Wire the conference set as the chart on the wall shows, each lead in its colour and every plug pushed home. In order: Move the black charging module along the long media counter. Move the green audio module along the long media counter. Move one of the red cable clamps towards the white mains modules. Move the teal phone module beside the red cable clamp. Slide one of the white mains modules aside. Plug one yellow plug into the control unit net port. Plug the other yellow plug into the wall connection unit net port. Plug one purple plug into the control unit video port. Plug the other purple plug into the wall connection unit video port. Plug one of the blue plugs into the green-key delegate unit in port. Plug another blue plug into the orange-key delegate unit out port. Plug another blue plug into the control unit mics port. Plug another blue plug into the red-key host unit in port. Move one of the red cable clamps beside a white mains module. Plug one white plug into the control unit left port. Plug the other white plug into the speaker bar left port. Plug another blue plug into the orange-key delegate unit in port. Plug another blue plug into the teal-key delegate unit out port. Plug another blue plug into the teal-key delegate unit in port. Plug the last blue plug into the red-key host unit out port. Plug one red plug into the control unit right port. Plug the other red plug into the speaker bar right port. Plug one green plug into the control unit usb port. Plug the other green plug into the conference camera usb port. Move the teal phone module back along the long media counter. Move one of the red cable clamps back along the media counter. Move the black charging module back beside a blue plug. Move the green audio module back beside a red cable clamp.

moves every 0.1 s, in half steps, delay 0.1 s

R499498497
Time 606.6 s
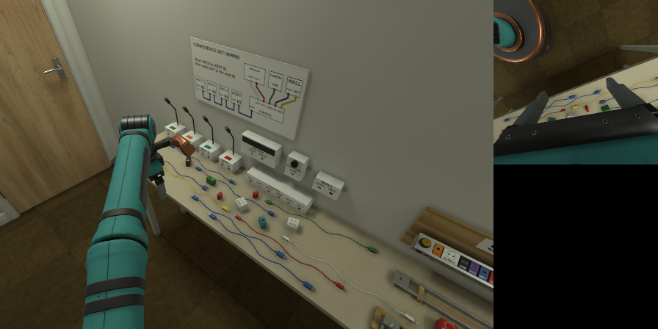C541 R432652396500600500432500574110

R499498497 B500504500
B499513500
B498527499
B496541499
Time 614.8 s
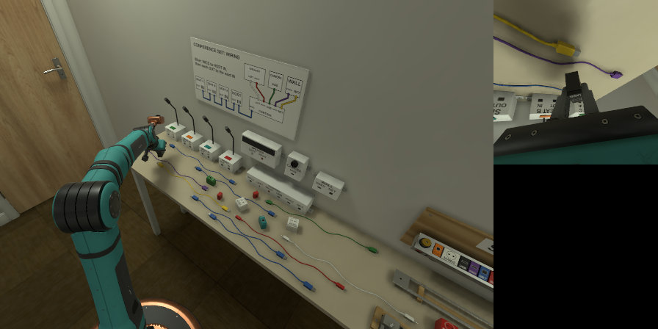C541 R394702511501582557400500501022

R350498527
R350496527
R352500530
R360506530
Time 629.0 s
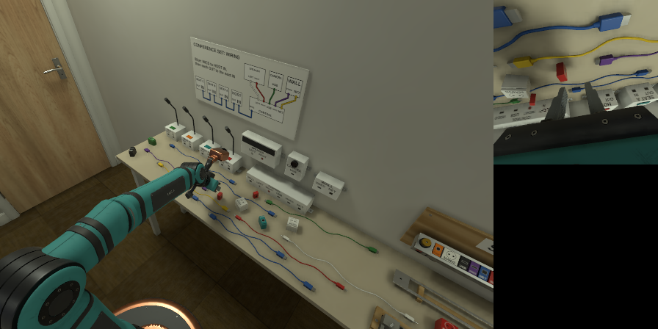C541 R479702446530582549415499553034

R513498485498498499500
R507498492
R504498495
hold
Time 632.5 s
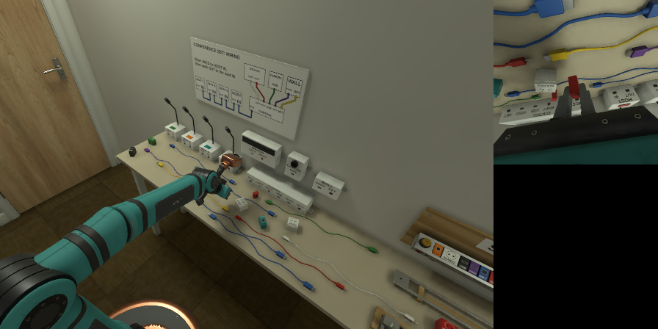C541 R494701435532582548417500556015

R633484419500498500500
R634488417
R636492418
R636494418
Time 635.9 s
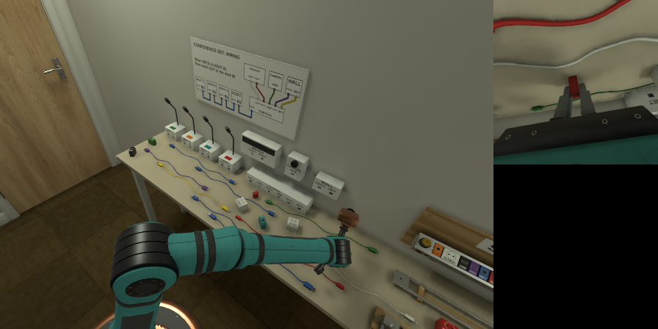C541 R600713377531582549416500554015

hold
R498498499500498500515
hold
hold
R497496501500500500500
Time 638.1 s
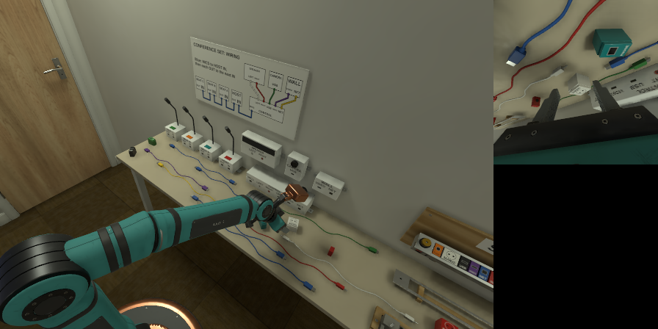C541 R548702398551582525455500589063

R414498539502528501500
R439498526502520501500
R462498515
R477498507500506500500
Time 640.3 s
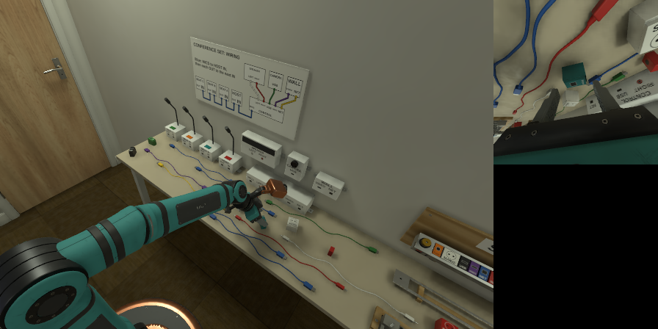C541 R533706407555582514475500597063

R506540500
R502526501
R500516500
R498508499
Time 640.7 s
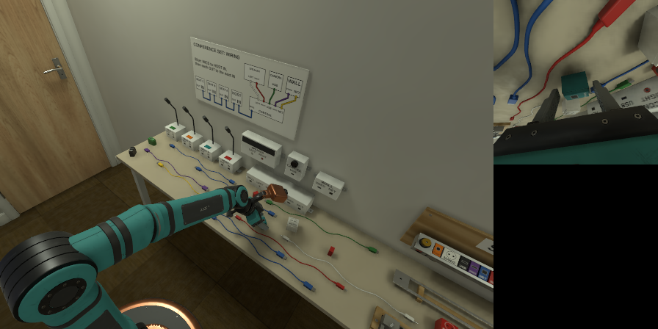C541 R534713407555582514475500597063

hold
hold
R499498497500500500460
R499498497500500500460
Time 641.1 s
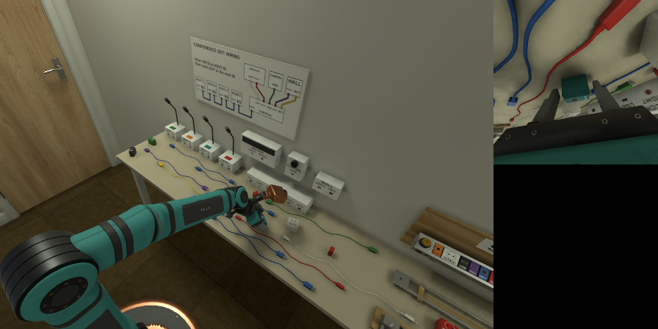C541 R534713407555582514475500597062

R499498497500500500460
R499498497500500500490
R498494499500500500490
R498482499500500500490
R497464497
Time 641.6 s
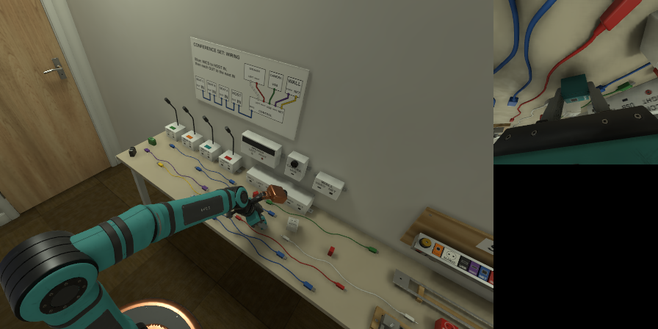C541 R534713407555582514475500597044

R497440491
R504424480
R539428464
R577444449
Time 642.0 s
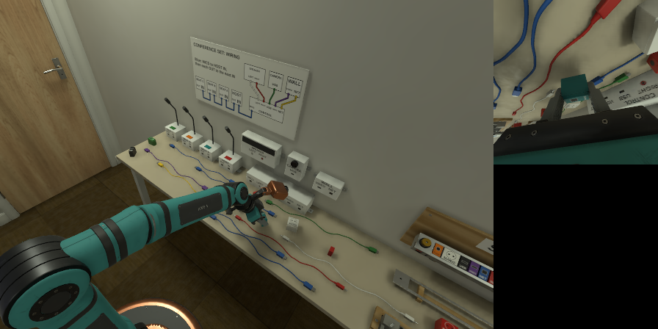C541 R534705406555582514475500597044

R611464437
R627476434
R630482429
R630486429
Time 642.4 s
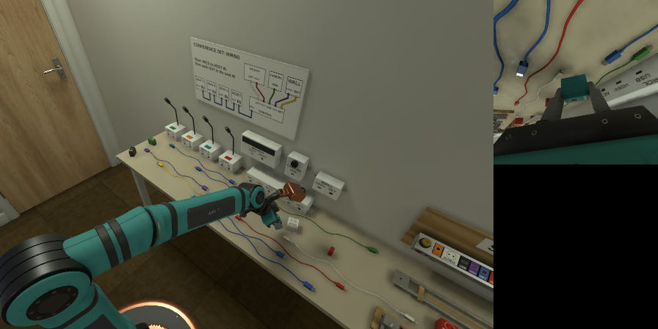C541 R550700397555582515475500597044

R632492429
R632494429
R635498428
R633498427
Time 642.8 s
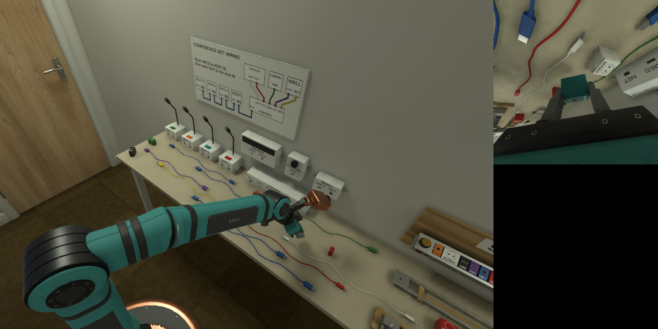C541 R570699387555582515475500597044

R632500429
R632502429
R632508431
R632512431
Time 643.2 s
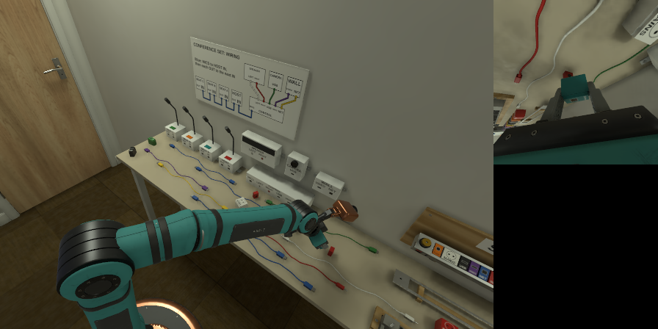C541 R590699376555582515475500597044

R631518433
R623528439
R600548457
R571564477
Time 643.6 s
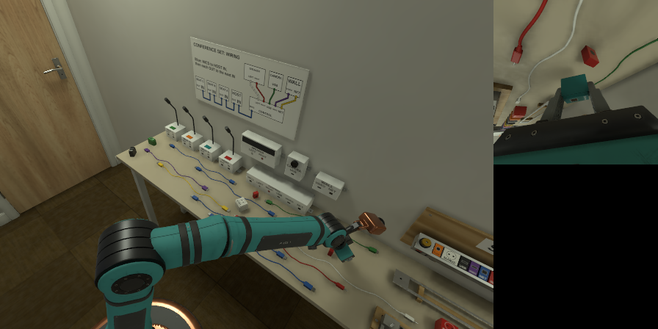C541 R610702367555582514475500597044

R539560491
R515544499
R502526501
R497516501
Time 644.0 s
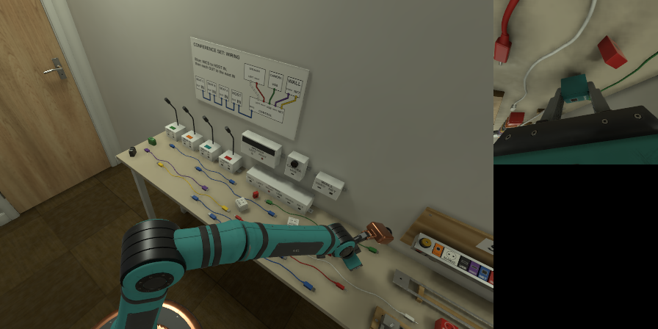C541 R617711365555582514475500597044

R497510501
R498508499
hold
R498500499
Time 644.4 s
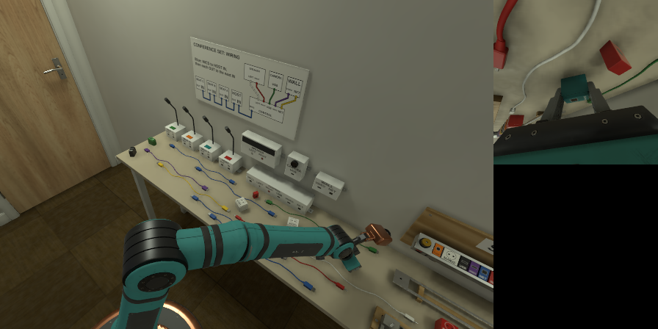C541 R617713365556582514475500597044

hold
hold
R497500501500500500515
hold
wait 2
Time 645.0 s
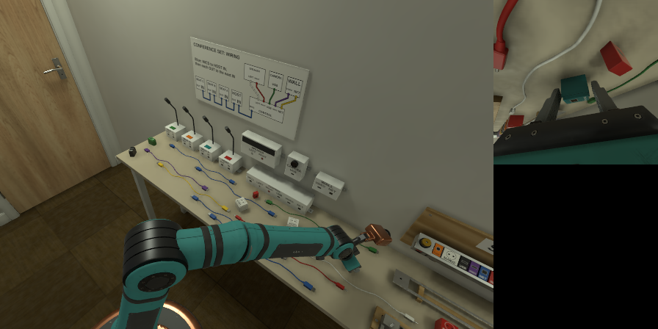C541 R617714365555582514475500597059

R494486498
R490472497
R480450504500496500500
R462432513500488500500
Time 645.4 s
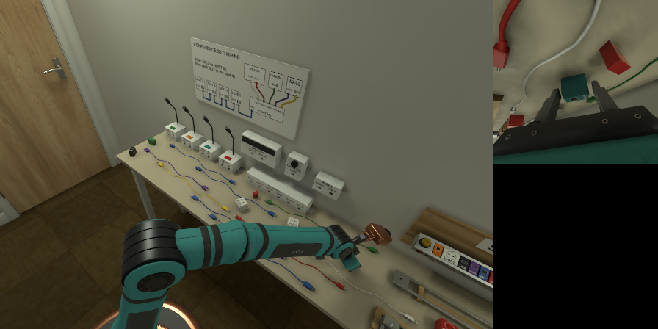C541 R616711365555582514475500597059

R442432530500476500500
R426448546500464500500
R418468560500456500500
R413486567502450501500
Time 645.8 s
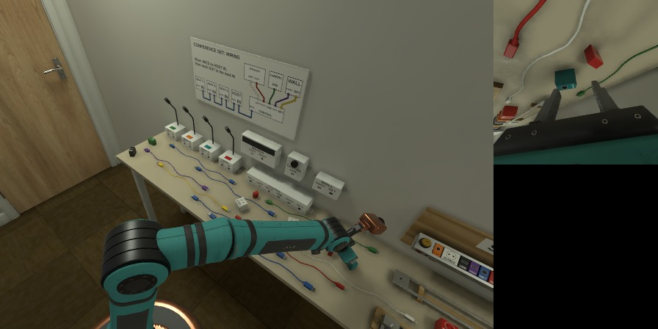C541 R609703369553582521463500593059

R412492570502448501504
R410496572502448501500
R409496574502448501500
R410496572502448501500
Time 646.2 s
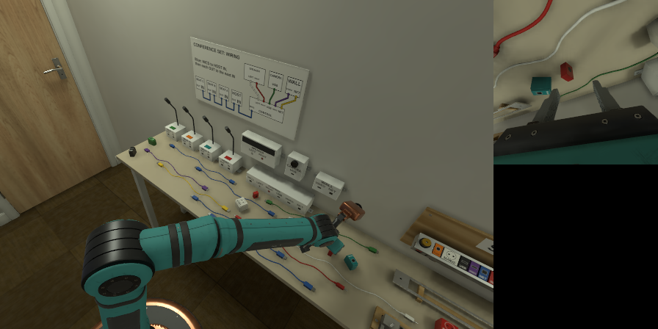C541 R596702379546582534440500580063

R410498572502448501500
R410496572502448501500
R408498571502448501500
R408498571502448501500
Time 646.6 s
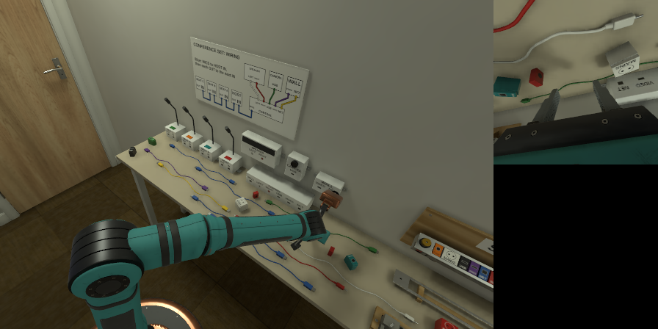C541 R582702390535582545421500561063

R411498566502450501500
R420496558500454500500
R434496548499464502500
R453498535499474502500
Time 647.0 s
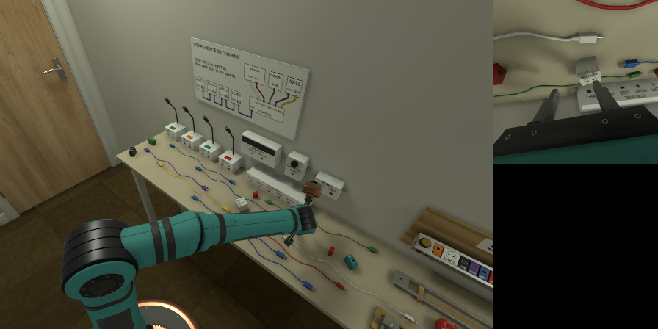C541 R569702400523582553408501539063

R470498522501484503500
R481498513501490503500
R487498506502494501500
hold
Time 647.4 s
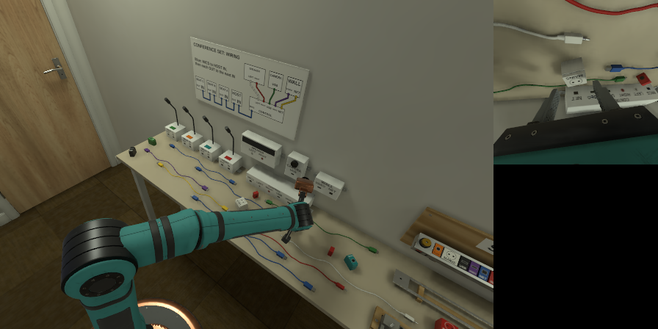C541 R565702404517582555405500531063

R495498503500498500500
hold
hold
hold
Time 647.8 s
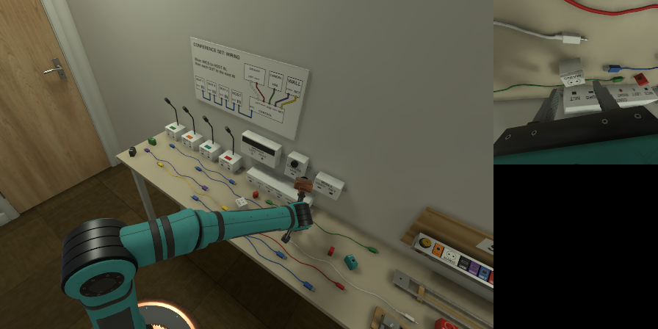C541 R564702404517582555404500530063

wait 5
R502510507
R506526514501502498500
R507544517
R508552515501504498500
R504548508
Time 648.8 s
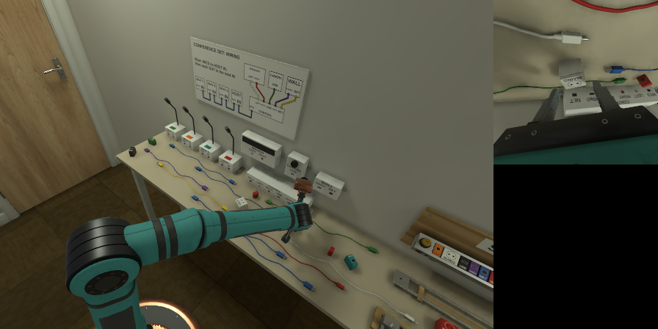C541 R565705406517582555405500530063

R501538504
R499524502
R498514499
hold
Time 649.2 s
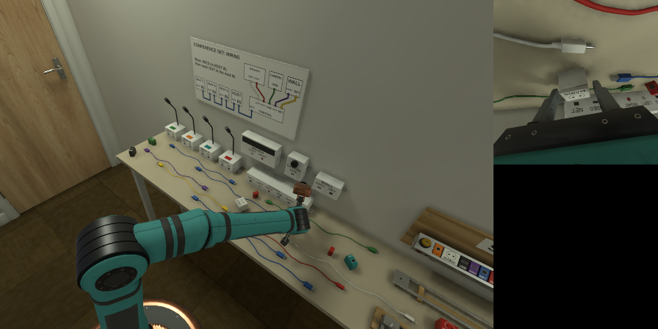C541 R566712407518582555405500531063

R498502499
hold
R498498499500500500460
R498498499500500500460
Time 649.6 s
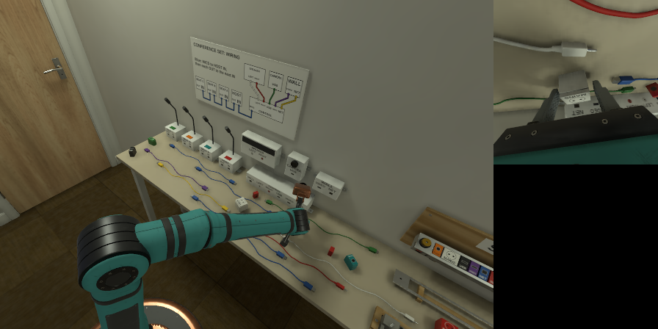C541 R566713407518582555405500531063

R498498499500500500460
R498498499500500500460
R498496499500500500490
R499484497500502500490
R502472492500504500490
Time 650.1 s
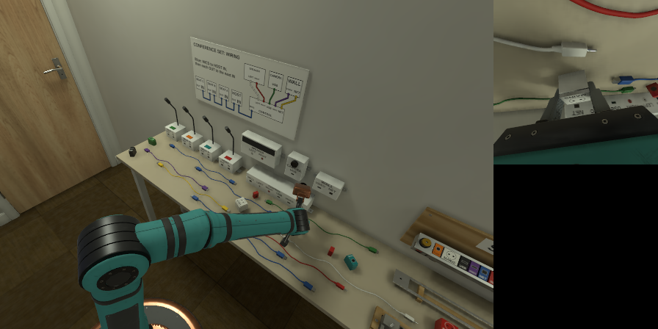C541 R566713407518582555405500531044

R506474481500510500500
R511488472500516500500
R511502474
R508512482500510500500
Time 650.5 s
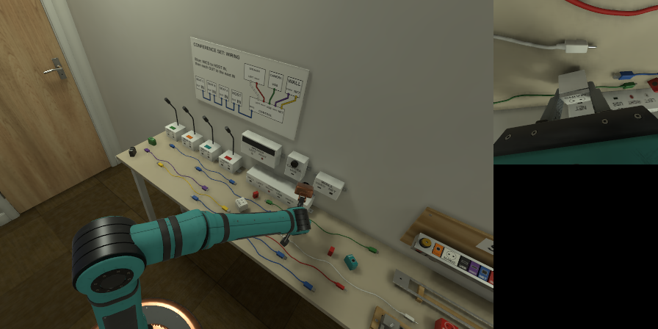C541 R567710404521582554407500536044

R502512492
R501512498
hold
R498504499
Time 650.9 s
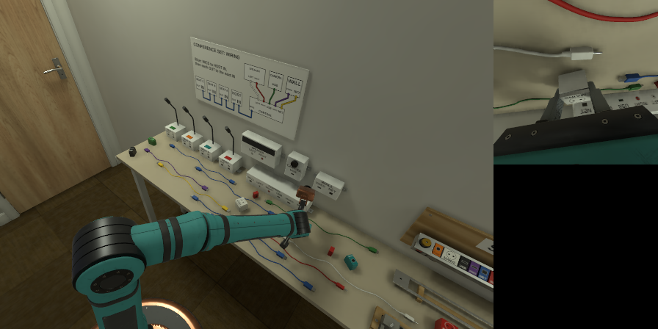C541 R568713403522582553408500539044

hold
hold
hold
R498498499500500500515
hold
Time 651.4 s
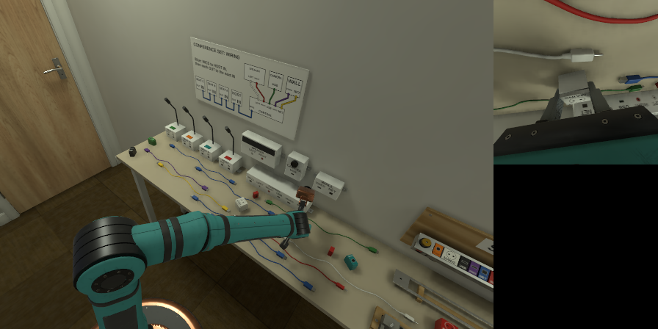C541 R568713403522582553408500539044

hold
hold
R498494499
R496478494
R492460491501502498500
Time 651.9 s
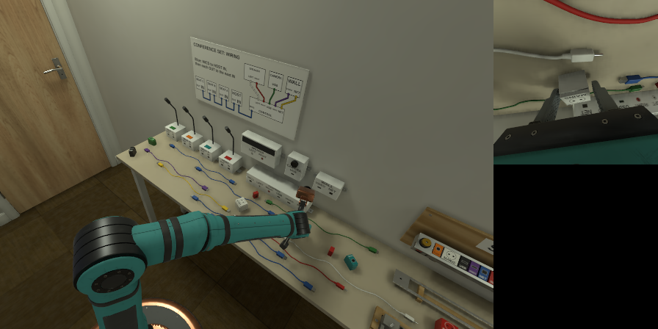C541 R568713403522582553408500539059

R477440493501512498500
R459432497503524499500
R442442511503536497500
R431462520505546497500
